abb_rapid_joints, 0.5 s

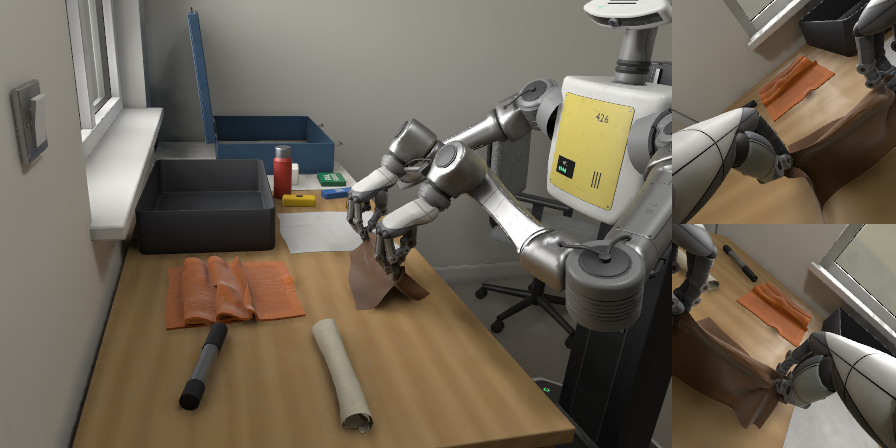R joints 44 36 -49 127 29 -104 70, 577 -107 83, -5 -1 -100, 100 4 -5, 0, tips 19 52 131, 28 63 136, 6 55 133, -11 47 60. L joints 54 41 -60 127 35 -98 81, 577 84 85, -5 0 -100, -100 3 5, 0, tips 19 -53 131, 19 -65 136, 7 -54 132, -11 -47 60. Torso joints 641. Base. Camera 953 1004 551, -24 -90 -36, -97 24 5
T_ROB_R: MoveAbsJ [44.2,36.4,-48.8,127.5,29.1,-103.6,69.7], vmax, fine, tool0;
T_ROB_R: g_MoveTo 0.0;
T_ROB_R: Set_thumb [19.1,52.0,130.7];
T_ROB_R: Set_index [28.0,62.8,136.1];
T_ROB_R: Set_middle [5.6,55.1,133.2];
T_ROB_R: Set_ring [-10.8,47.0,60.0];
T_ROB_L: MoveAbsJ [53.8,40.9,-60.1,127.1,34.7,-98.3,81.1], vmax, fine, tool0;
T_ROB_L: g_MoveTo 0.0;
T_ROB_L: Set_thumb [19.2,-52.7,130.7];
T_ROB_L: Set_index [18.6,-64.8,136.1];
T_ROB_L: Set_middle [6.8,-53.9,132.2];
T_ROB_L: Set_ring [-11.0,-46.9,60.3];
Set_torso [640.8];
Set_base [0.0,0.0,0.0];

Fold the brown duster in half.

T_ROB_R: MoveAbsJ [48.8,39.2,-49.4,131.2,37.2,-106.7,74.9], vmax, fine, tool0;
T_ROB_R: Set_thumb [22.1,81.9,112.6];
T_ROB_R: Set_index [20.9,39.5,125.5];
T_ROB_R: Set_middle [5.6,40.4,124.4];
T_ROB_R: Set_ring [-10.8,47.0,60.1];
T_ROB_L: MoveAbsJ [55.8,41.5,-57.3,130.5,40.7,-102.5,82.6], vmax, fine, tool0;
T_ROB_L: Set_thumb [22.2,-82.8,112.6];
T_ROB_L: Set_index [21.6,-39.9,124.9];
T_ROB_L: Set_middle [4.8,-41.7,124.7];
T_ROB_L: Set_ring [-11.0,-47.0,60.4];
Set_torso [642.3];
